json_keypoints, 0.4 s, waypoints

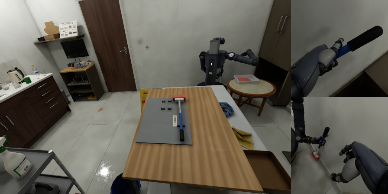R 355 -310 668, 5 9 -99, 55 83 10, 41, tips 15 8 124, 15 85 125, 7 43 74, -10 40 66, -21 39 60. L 439 -107 448, 44 -83 34, -81 -53 -23, 0, tips 65 -97 78, 22 -39 61, 6 -39 52, -12 -37 47, -28 -36 55. Base. Camera -2446 -568 1583, 62 59 -51, 61 -78 -14
{"right": {"points": [348.6, -320.2, 787.0, 338.4, -335.3, 664.5, 372.0, -284.2, 670.8], "thumb": [15.1, 7.8, 123.9], "index": [15.0, 85.2, 125.3], "middle": [6.6, 43.2, 74.0], "ring": [-9.9, 40.0, 66.1], "little": [-21.5, 39.3, 59.7]}, "left": {"points": [385.7, -7.8, 406.8, 430.9, -112.3, 445.8, 447.2, -101.7, 450.4], "thumb": [65.0, -96.6, 78.4], "index": [22.5, -39.3, 61.2], "middle": [5.6, -39.1, 52.5], "ring": [-12.1, -37.4, 47.1], "little": [-28.2, -35.9, 55.3]}, "base": [0.0, 0.0, 0.000]}

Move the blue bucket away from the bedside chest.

{"right": {"points": [348.6, -320.4, 787.1, 338.2, -335.7, 664.5, 372.0, -284.2, 670.9], "thumb": [15.1, 7.9, 123.9], "middle": [6.6, 43.2, 72.4], "ring": [-10.0, 40.8, 66.0], "little": [-20.7, 39.3, 59.1]}, "left": {"points": [325.7, 4.1, 432.0, 370.7, -102.2, 466.2, 386.8, -91.8, 471.6], "thumb": [64.0, -96.3, 78.9], "index": [22.2, -40.9, 58.5], "middle": [5.1, -43.5, 52.8], "ring": [-12.6, -40.6, 46.0], "little": [-28.7, -38.2, 52.1]}}
